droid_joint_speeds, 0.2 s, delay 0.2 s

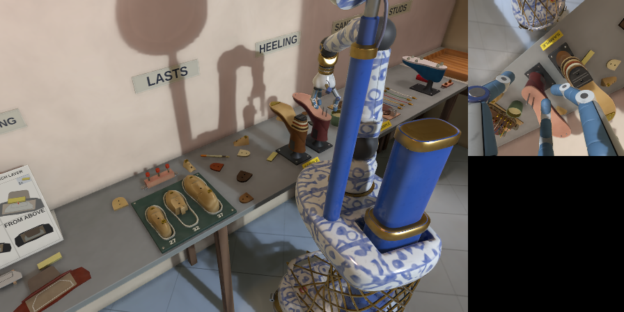R joints 23 0 14 118 0 58 -51, 411 -54 278, 6 -1 -100, 75 67 4, 50, tips 0 -64 147, 15 9 146, -15 9 147. Torso joints 535. Base. Camera -657 620 922, 78 -20 -59, -29 -96 -5

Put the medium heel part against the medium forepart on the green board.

[0.20, 0.45, -0.29, -0.57, -0.02, 0.07, 0.42, 0.65, 0.000, 0.000, 0.000, 0.000, 0.000, 0.000, 0.000, 0.000, 0.000, 0.000, 0.000, 0.000, 0.00]
